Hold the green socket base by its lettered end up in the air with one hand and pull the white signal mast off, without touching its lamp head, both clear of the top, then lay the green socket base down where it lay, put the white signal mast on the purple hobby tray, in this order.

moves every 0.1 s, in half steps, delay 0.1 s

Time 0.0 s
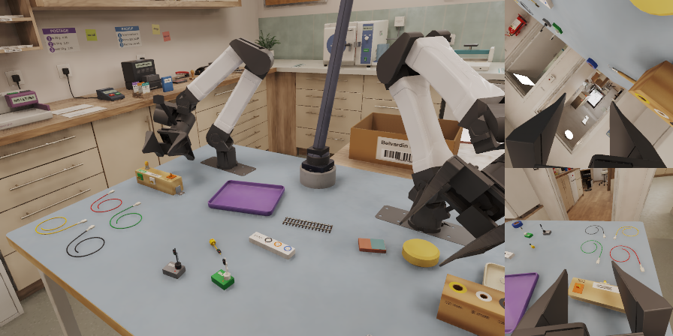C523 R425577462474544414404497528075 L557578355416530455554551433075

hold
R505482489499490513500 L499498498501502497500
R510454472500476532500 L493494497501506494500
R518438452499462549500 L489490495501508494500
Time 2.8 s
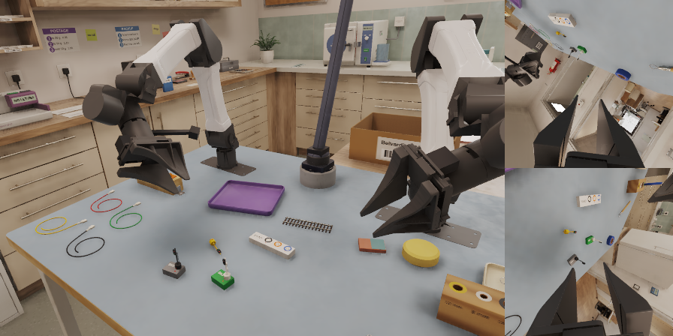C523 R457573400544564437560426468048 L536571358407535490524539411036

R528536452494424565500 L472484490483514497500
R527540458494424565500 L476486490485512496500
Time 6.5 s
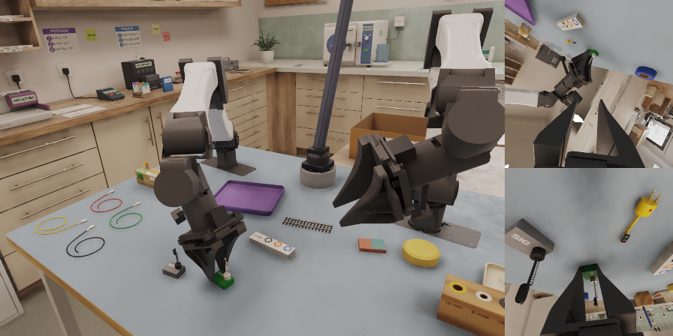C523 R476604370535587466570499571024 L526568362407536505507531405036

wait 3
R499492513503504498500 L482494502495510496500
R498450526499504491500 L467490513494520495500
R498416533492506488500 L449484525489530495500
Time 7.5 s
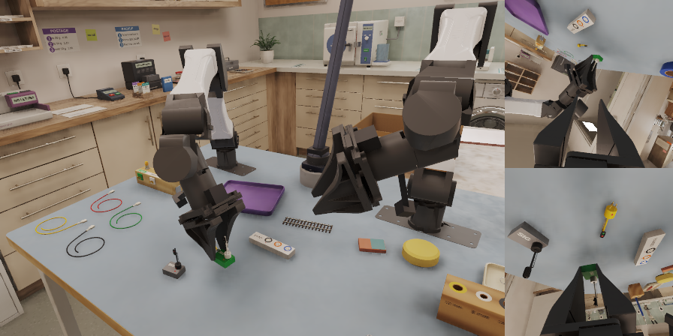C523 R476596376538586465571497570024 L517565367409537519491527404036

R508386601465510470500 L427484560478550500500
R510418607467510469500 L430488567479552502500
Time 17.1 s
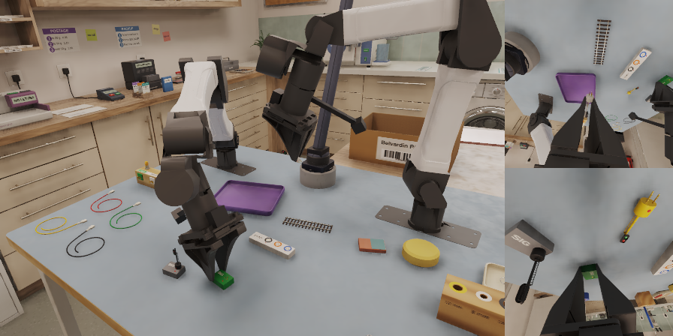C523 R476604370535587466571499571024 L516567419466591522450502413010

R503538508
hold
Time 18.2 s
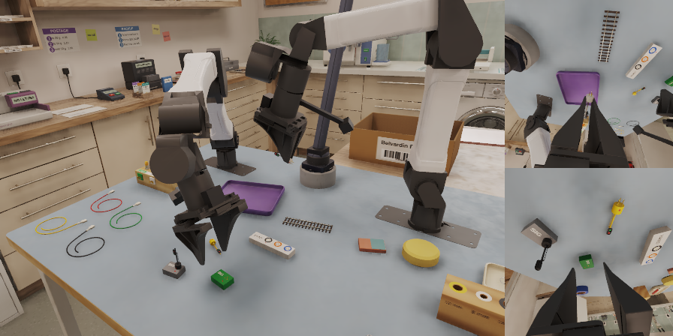C523 R473593374533588466573499568048 L511570426470593520452503412010

R410398598503542501500 L409574579493474490500
R400424598503546501500 L418586571492474488500
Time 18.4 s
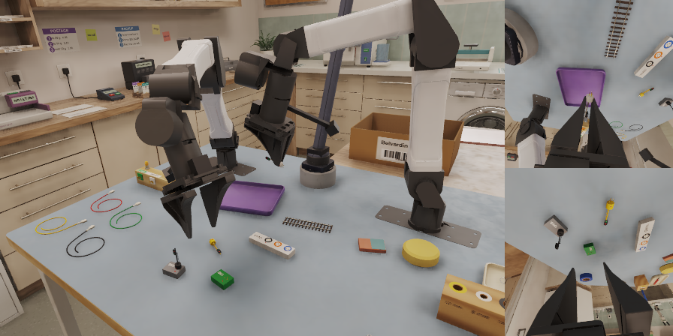C523 R468581378531587460578501563048 L505575432472594517455503411010

R394446599503550501500 L430594560491478487500
R392456601503552501500 L442596547490482485500
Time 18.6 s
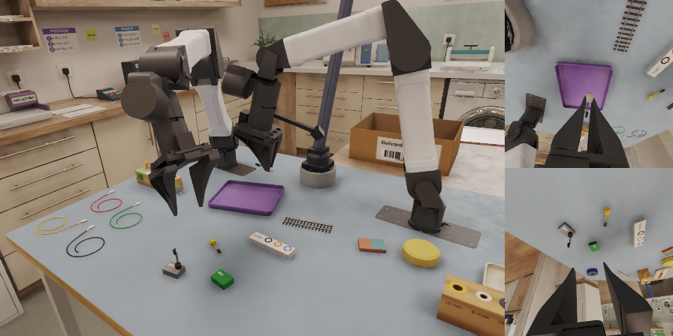C523 R461575384527586458583501555048 L500581437475596515459503409010

R398464596501550502500 L458590534490486482500
R409468586500546500500 L469580521490488482500
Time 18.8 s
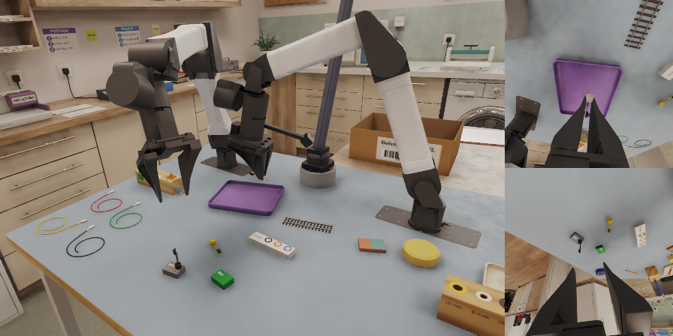C523 R455573389524587456588501548048 L497586440478597512462503408010

R423476572498540501500 L482568512490490482500
R437482557498534501500 L495558506490492482500
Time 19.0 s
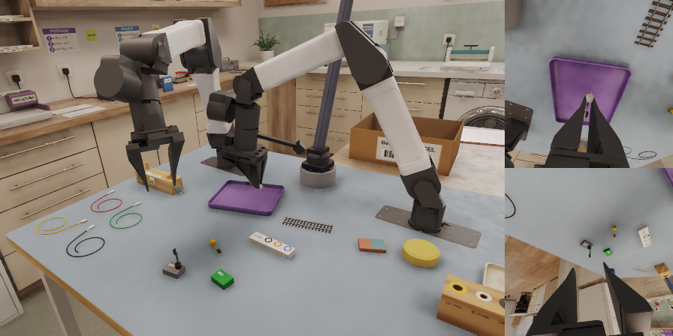C523 R446570398517587454593500536048 L494595442484598509465503407010

R458488541 L501548504490494485500
L501538502491496487500
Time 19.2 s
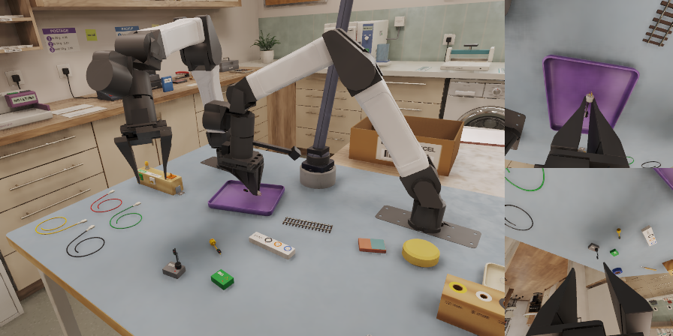C523 R442569401514587453596500529048 L493598443487599508466503406010

R486490512 L499528503
hold
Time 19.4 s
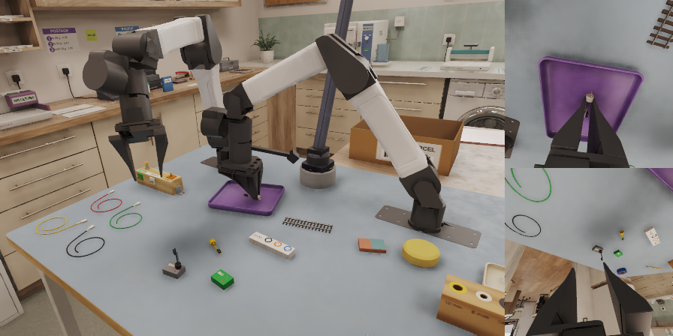C523 R439569404512588454597499524048 L493602443490599506467502406010

R493490505495506503500
hold
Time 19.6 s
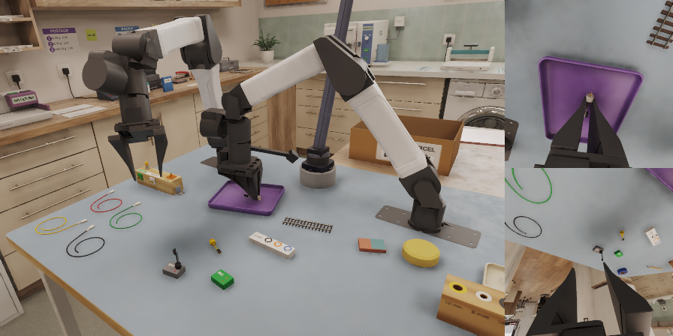C523 R439569405512588454597499523048 L493602443492600505467502406010

hold
R492488503 L499520503495498496516
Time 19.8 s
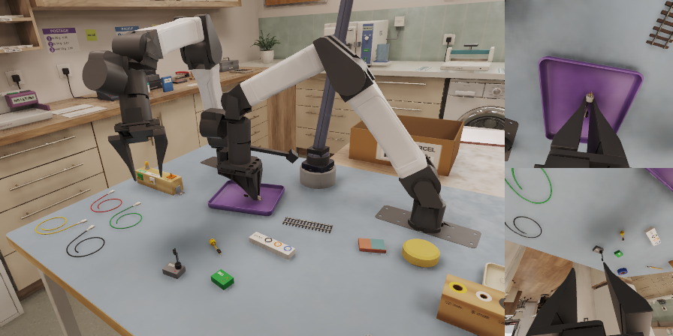C523 R439570405512588454597499523048 L493602443492600505467502406010

hold
hold
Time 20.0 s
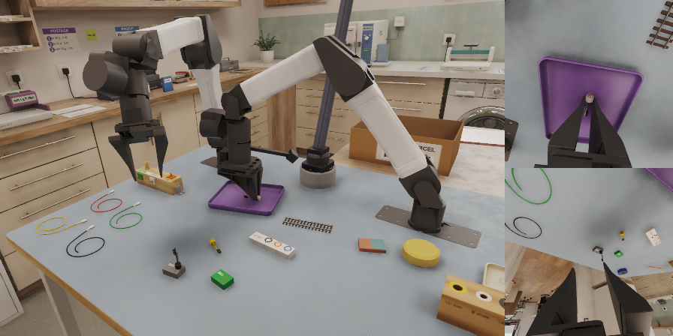C523 R439570405512588454597499523048 L493602443492600505467502406025

hold
L499508503497498499500
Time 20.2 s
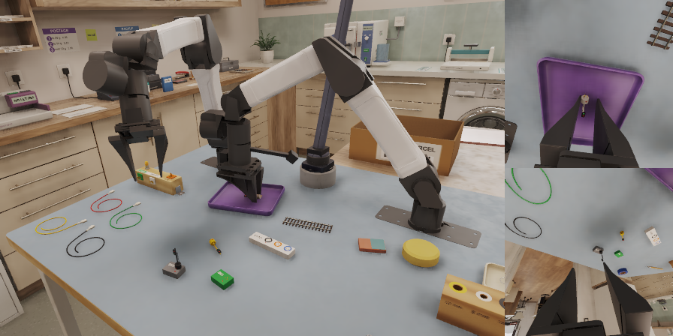C523 R439570405512588454597499523048 L493603443493600505467502406026

L509478499499500503500
L515442494501500509500
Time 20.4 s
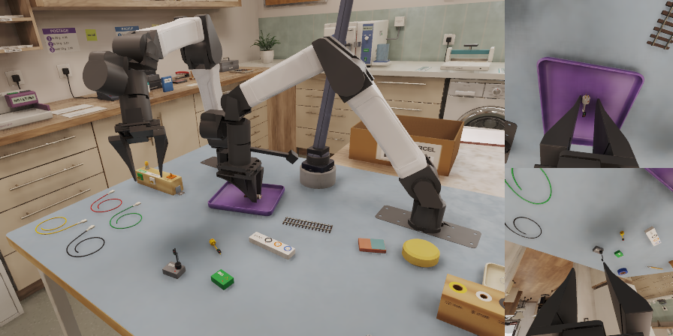C523 R439570405512588454597499523048 L493603443493600505467502406026

L517410493506502520500
L519378492511502531500
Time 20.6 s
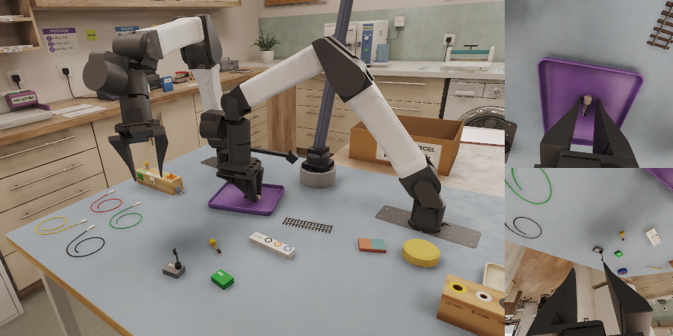C523 R439570405512588454597499523048 L493602443492600505467502406026

L527362489515504540500
L533366485517504542500
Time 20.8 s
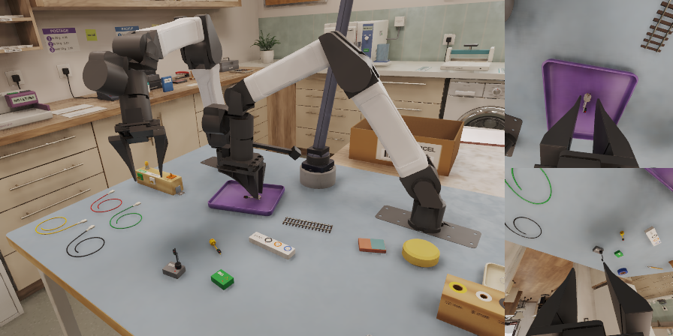C523 R439570405512588454597499523048 L494597442489599506467502406026

L541394482515504536500
L542424483512504528500
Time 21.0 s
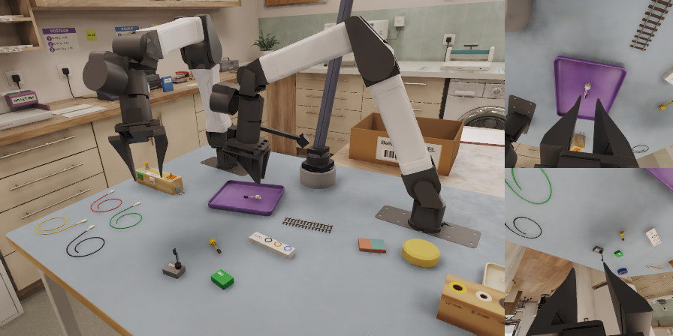C523 R439570405512588454597499523048 L496588441481598509467502406026

L531456489508504519500
hold
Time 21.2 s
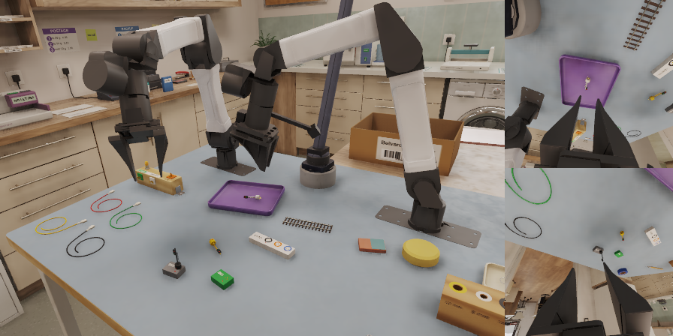C523 R439570405512588454597499523048 L500578439470595513467503406026

L504492499505504507500
L499498503
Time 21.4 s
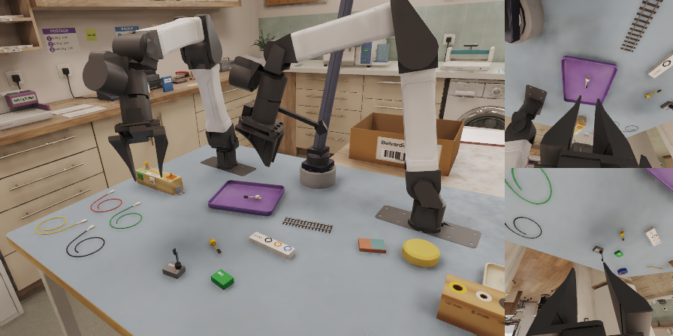C523 R439570405512588454597499523048 L502576438468594514467503406026

hold
hold
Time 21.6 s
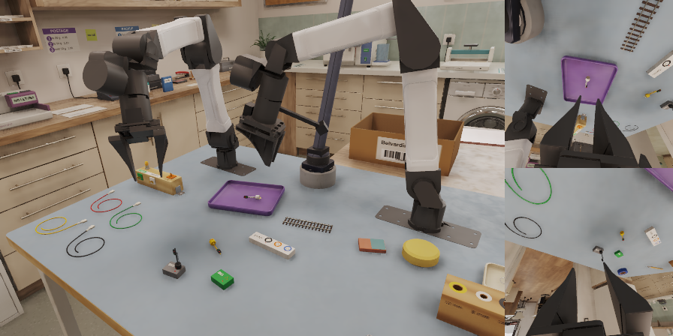C523 R439570405512588454597499523048 L502576438467593515467503406026

hold
hold
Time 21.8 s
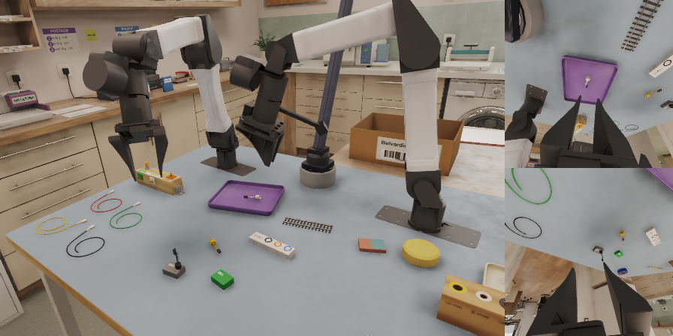C523 R439570405512588454597499523048 L502576438467593515467503406026

hold
hold
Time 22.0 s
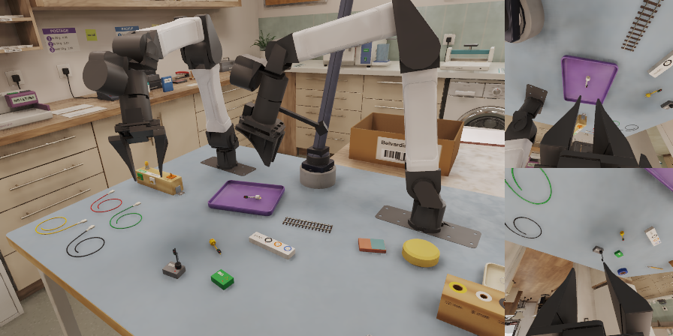C523 R439570405512588454597499523048 L502576438467593515467503406026

hold
hold
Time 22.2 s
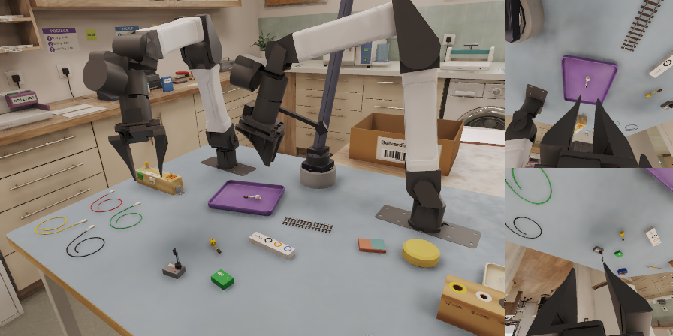C523 R439570405512588454597499523048 L502576438467593515467503406026

hold
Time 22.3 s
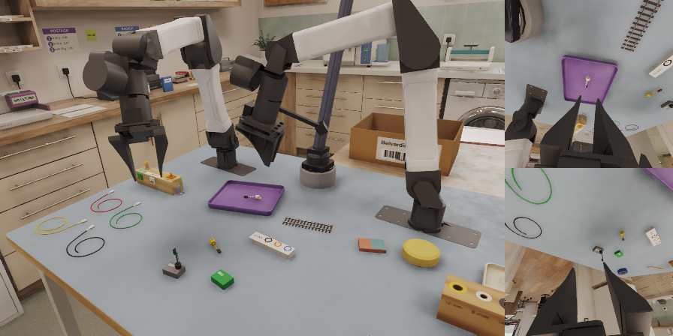C523 R439570405512588454597499523048 L502576438467593515467503406026

hold
hold
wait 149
done
